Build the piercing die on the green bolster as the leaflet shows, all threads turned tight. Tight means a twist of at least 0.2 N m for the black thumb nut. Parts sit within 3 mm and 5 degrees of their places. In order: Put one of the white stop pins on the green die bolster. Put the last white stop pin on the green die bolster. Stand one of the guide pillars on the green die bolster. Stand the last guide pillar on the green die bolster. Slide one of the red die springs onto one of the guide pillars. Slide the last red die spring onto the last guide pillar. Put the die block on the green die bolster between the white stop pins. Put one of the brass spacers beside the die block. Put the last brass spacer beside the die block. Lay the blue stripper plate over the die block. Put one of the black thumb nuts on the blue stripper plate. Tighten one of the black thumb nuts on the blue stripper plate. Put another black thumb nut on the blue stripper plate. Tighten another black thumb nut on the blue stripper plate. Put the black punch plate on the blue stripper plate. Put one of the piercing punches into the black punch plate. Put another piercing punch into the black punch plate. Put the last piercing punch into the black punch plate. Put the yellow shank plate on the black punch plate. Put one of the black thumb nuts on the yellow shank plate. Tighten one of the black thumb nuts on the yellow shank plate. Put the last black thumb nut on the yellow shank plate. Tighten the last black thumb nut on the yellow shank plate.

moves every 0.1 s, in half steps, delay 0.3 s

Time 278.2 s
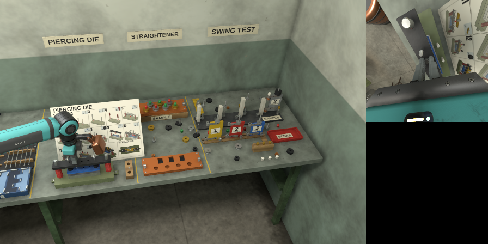C541 R387792512499600500498500600011

hold
hold
R499498499501500499512
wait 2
R497496497
R497486497
R494460503
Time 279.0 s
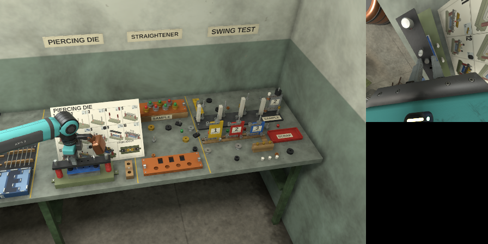C541 R387792512499600500498500600023

R488432514
R472410535
R458398554
R448396570
R442398578
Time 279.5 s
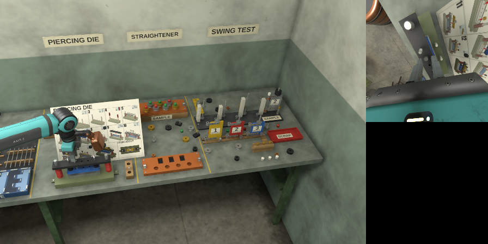C541 R386786514499600500498500600023

R438402582
R435406585500500500505
R432410588
R430416592
R427422595
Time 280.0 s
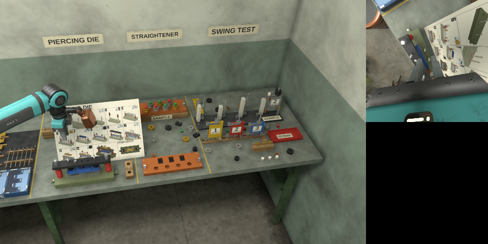C541 R376766529500600500498500600023

R426428596
R424436600
R422446603
R420462607
R417484607
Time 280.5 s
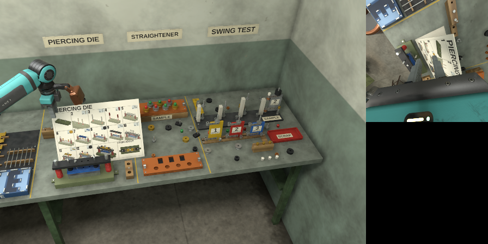C541 R362750548500600499498501600028

R420514604
R426546596
R438578579501502501500
R452604563
R464620543
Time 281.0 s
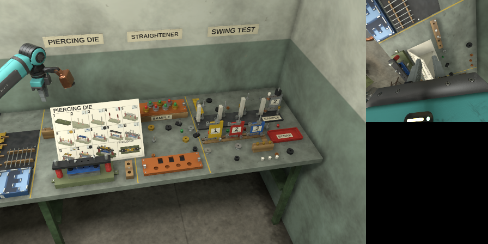C541 R346746570500600499498501600028

R475628529
R483634517
R490636510
R493636504
R496630501
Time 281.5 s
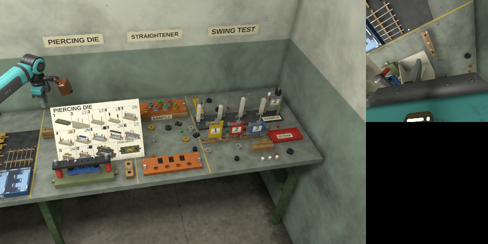C541 R338769581499600500499500600028

R496614498
R497588497
R497552497
hold
hold
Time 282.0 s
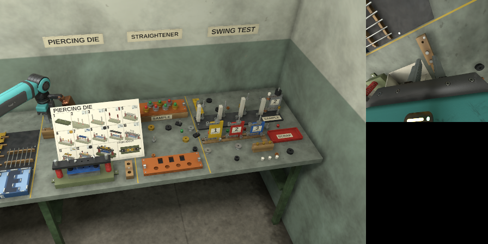C541 R337796583499600500499500600028

hold
hold
R501510499
R501524499500500497500
R501536499
R499538499
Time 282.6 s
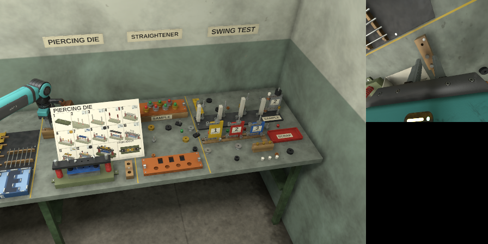C541 R337801583499600500499500600028

R497528497
R499514499
hold
hold
R499498499500500500472
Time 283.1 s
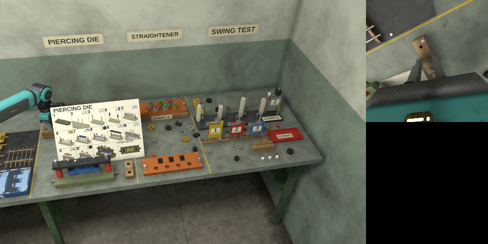C541 R337807583500600500499500600028

hold
hold
hold
hold
hold
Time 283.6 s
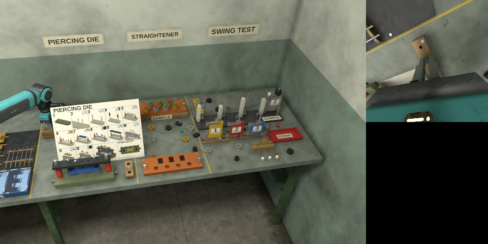C541 R337808583500600500499500600011

R497468497
R497440497
R497412497
R497398497
R496388496
R492378489
R484370474
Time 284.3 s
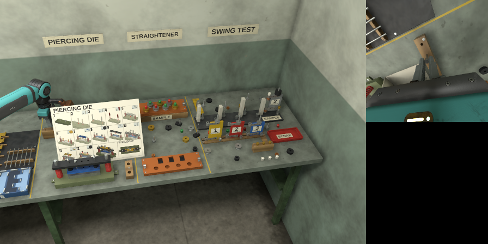C541 R337799583500600500499500600011

R475368457
R473374434
R478384413
R491402392
R507422377
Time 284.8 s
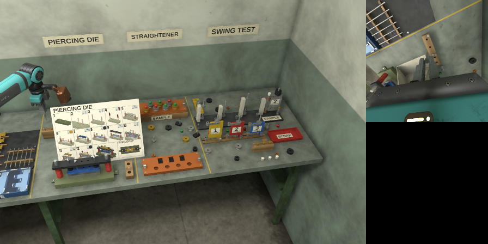C541 R335774579501600500499500600011

R524442369
R540458365
R555474367
R568486371
R577496376
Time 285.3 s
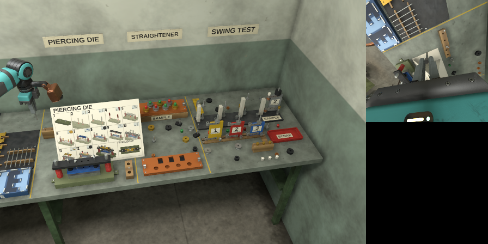C541 R335757556500600500499500600011

R586502382
R596508389
R603514396
R611522407
R616528419
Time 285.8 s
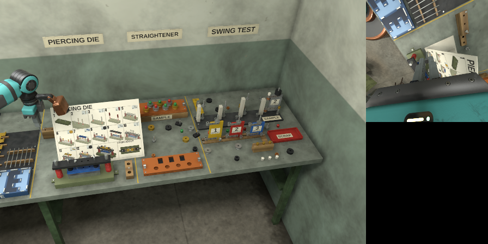C541 R350756531500600500499500600011

R622534433
R627544447
R627558470
R619568488
R593576505500498500500
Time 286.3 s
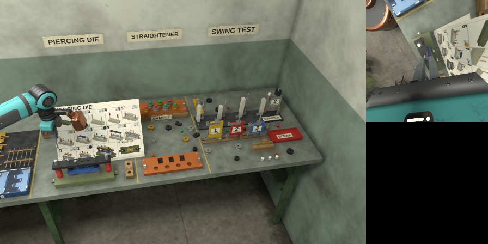C541 R373761514500600500499500600011

R563574511
R534552509
R513526505
hold
hold
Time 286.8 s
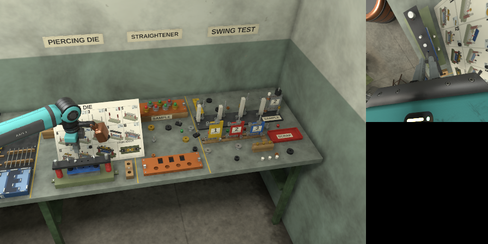C541 R393776513499600500498500600011

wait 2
R499498499500500497500
R497500497
R497504497
R497508497
R499512499
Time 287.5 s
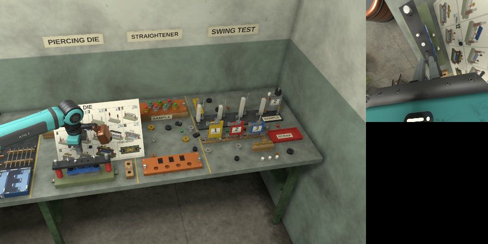C541 R395778514500600500498500600011

R499512499
R499512499
R500516497
R499498499
hold
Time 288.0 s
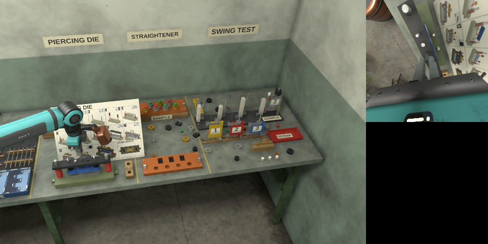C541 R394780514501600500498500600011

R499492499
hold
hold
hold
R499494496
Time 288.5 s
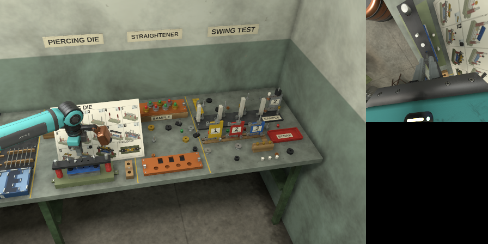C541 R395780514501600500498500600011

R497492497
hold
R499494499
hold
hold
hold
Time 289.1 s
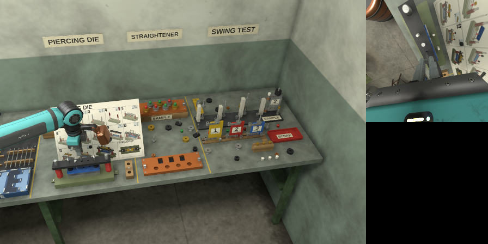C541 R394779514501600500498500600011

hold
R499498496
R499500496
R499504496
R499508496
R497510497
R497512497
R499514499
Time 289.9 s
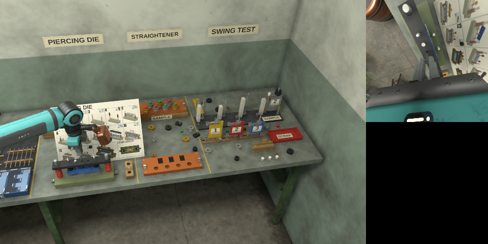C541 R395780513501600500498500600011

R499498499
hold
hold
hold
hold
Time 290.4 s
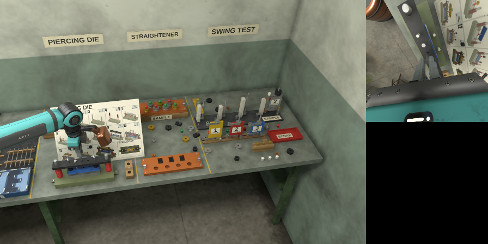C541 R394781513501600500498500600011

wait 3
R499496499
hold
R499496496
R499498496
R500498497
hold
R500498500
hold
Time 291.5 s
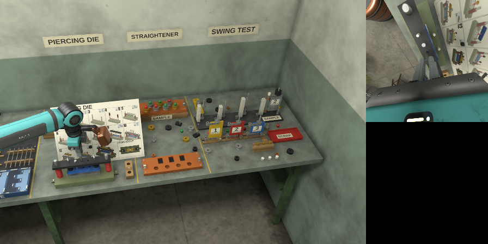C541 R394781513501600500498500600011

R496498498
hold
R496498496
R499502496
R499506496
R500512497
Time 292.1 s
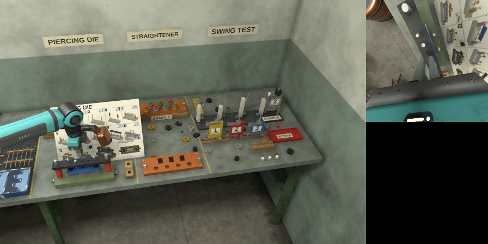C541 R394781513501600500498500600011

R499516499
R499522499
R499524499
R500524497
R500522497
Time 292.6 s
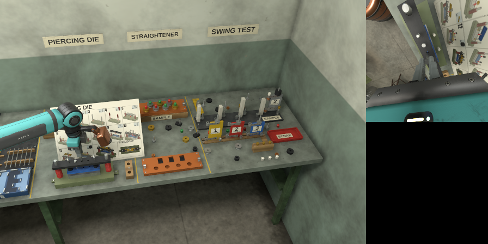C541 R394781513501600500498500600011

R500522497
R499522499
R499522499
R499524499
R500524497
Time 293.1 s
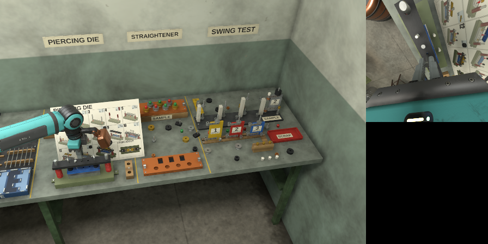C541 R394785513501600500498500600011

R500524497
R499492499
hold
hold
hold
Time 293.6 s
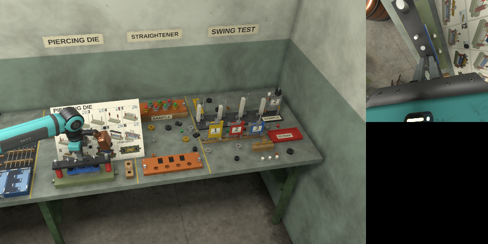C541 R395788513501600500498500600011

hold
hold
R499496496
hold
R500498494
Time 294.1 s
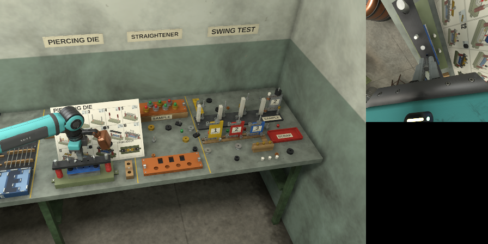C541 R394787513501600500498500600011

hold
R501498499
R499498501
hold
R494498500
R494498497
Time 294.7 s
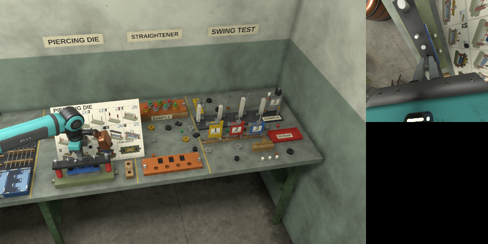C541 R395787513501600500498500600011

R497498494
hold
R502498496
R501498499
R501502499
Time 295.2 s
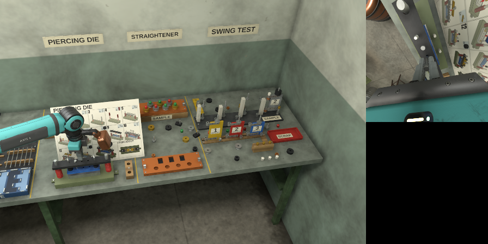C541 R394787513501600500498500600011

R499508499
R499510499
R497512497
R497516497
R499520499
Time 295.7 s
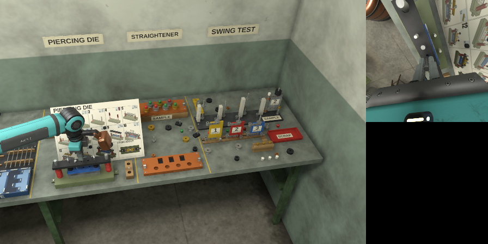C541 R395788513501600500498500600011

R499524499
R499524499
R496522498
R499518499
hold
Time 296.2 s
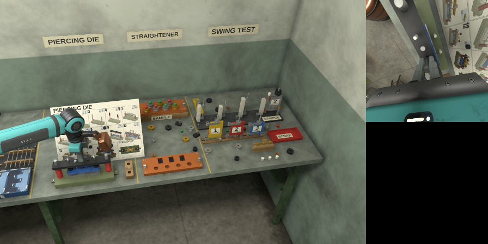C541 R395789513501600500498500600011

hold
hold
R497506497
hold
R499504499
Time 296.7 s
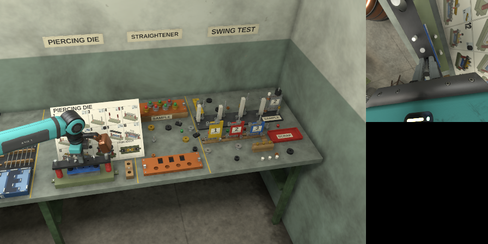C541 R395792513501600500498500600011

R499500499
R500498500
hold
R497498500
R494498497
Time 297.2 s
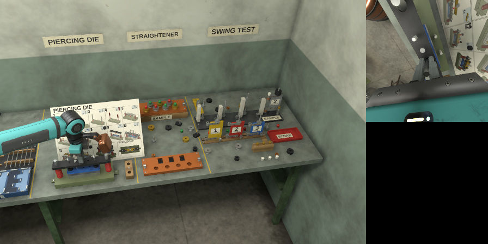C541 R395792513501600500498500600011

R496498496
R497498494
R502498496
hold
R501498499
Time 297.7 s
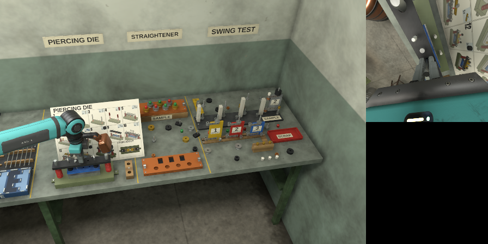C541 R394792513501600500498500600011

R499498501
R497500500
R497504500
R497506497
hold
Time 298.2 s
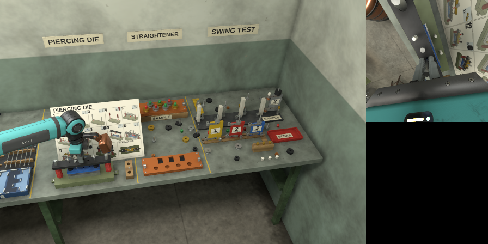C541 R395792513501600500498500600011

hold
hold
R499476499
R493446504
R477414522
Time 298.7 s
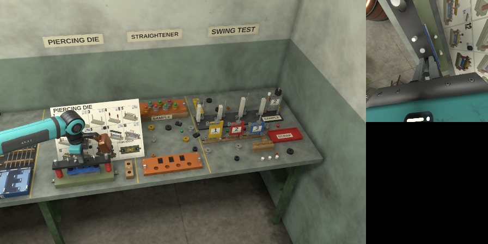C541 R394792513501600500498500600011

R460396542
R444394563501500501500
R435398574500502503500
R429404582
R426408585
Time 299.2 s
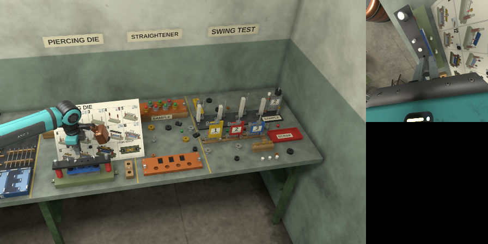C541 R391779518501600500498500600011

R423412588500500503500
R420418590
R419426595
R416430597
R413438597503500503500
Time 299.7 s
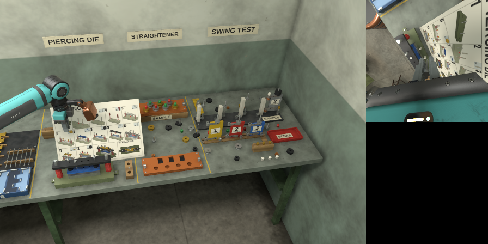C541 R377761535500600499499501600011

R410448600
R409462601501500504500
R409480604
R410508603
R415536599
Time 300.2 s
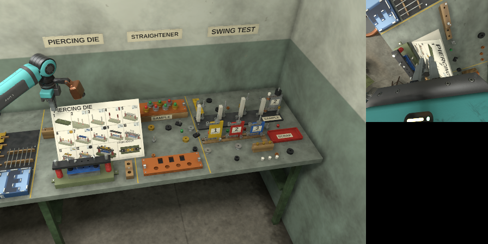C541 R360748555499600500499500600011

R426568585500500503500
R441596568
R455616549
R467628535
R478634521501502501500
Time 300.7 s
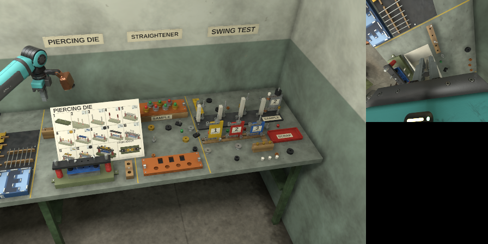C541 R343754576497600499498501600011

R484638512
R490640507501500501500
R493636501501500501500
R496622498
R497600497
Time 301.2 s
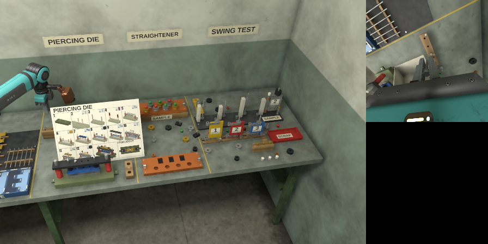C541 R338781582496600499499501600011

R499564499
hold
hold
hold
hold
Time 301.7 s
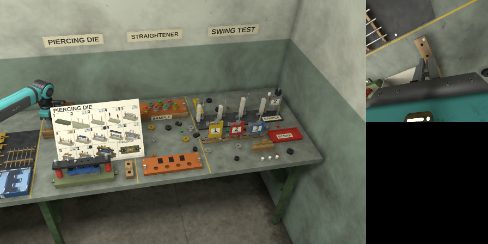C541 R337803583495600500499500600011

hold
R497502497500500503500
R496506498500500506500
R496510498501500507500
R496512498501500507500
R496512498500500506500
R496512498
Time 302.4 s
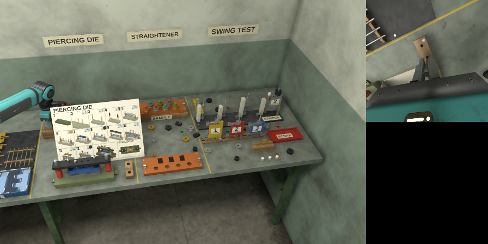C541 R337804583494600500499500600011

R496512498
R497510497
hold
hold
hold
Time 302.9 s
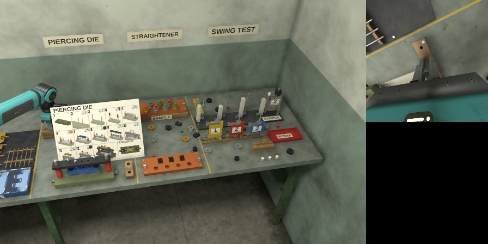C541 R337807583491600499499500600011

hold
R499496499500500500510
R499496499500500500506
hold
hold
R500496497502500496505
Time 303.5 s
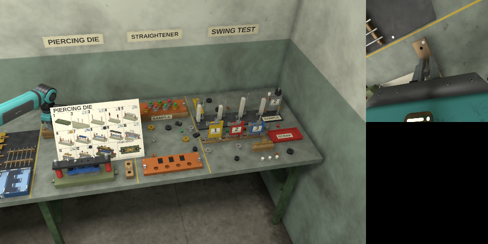C541 R337808583491600500499500600021

R501496499502500484500
R503496497500500480500
hold
R501496499500500492500
hold
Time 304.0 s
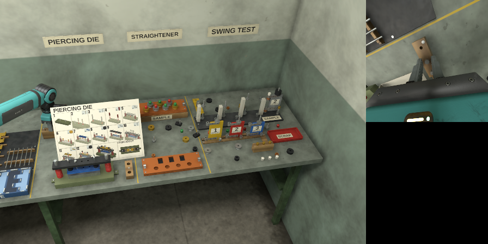C541 R337808583493600500499500600022

hold
hold
hold
hold
R497498497
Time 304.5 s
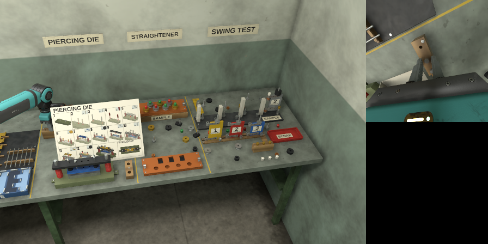C541 R337808583500600500499500600022

R497498497500500500478
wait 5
R499474499
R499452499
R497432497
R497426497
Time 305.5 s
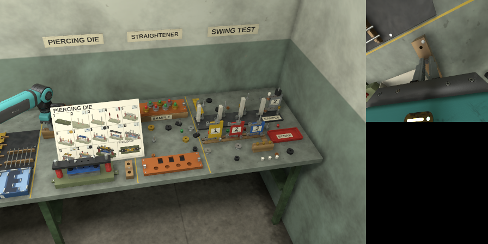C541 R337808583500600500499500600011

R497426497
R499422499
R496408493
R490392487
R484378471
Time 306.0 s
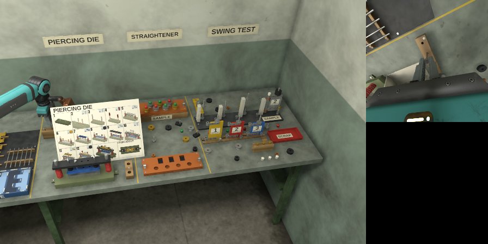C541 R337795583500600500499500600011

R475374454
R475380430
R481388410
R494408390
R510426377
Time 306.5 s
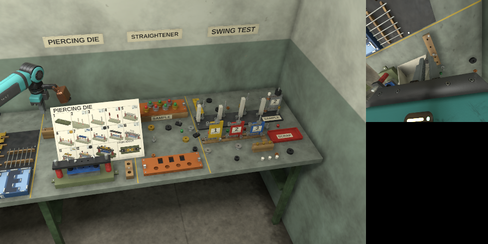C541 R335774578500600500499500600011

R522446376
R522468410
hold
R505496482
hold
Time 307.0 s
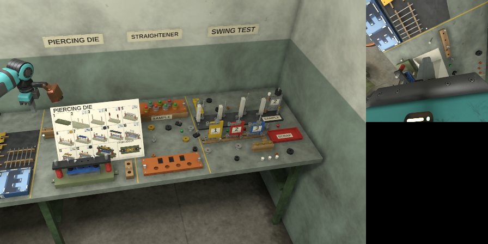C541 R335757556500600500499500600000

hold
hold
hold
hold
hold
